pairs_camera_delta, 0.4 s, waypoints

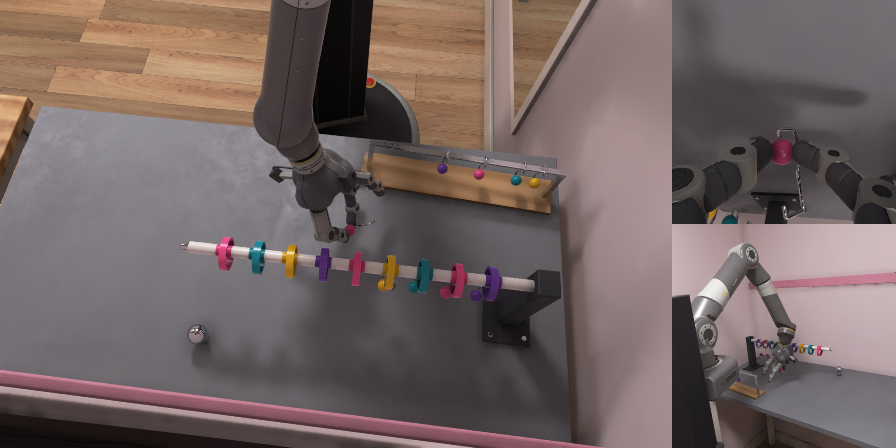R 19 1 962, 36 60 72, 41 -79 45, 14, tips 0 -21 175, 30 99 175, 0 16 178, -30 95 176. Base. Camera 1784, 0 -38 -92

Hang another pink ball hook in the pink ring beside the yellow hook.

position x=+9 y=+16 z=-20 rotation rx=-6.8 ry=+21.7 rz=+7.7 grip=-14 thumb thumb_x=+0 thumb_y=+9 thumb_z=-4 index index_x=+0 index_y=-2 index_z=+1 middle middle_x=+0 middle_y=-16 middle_z=-7 ring ring_x=+0 ring_y=+1 ring_z=+0 | base forward=+0 left=+0 turn_left=+0.0
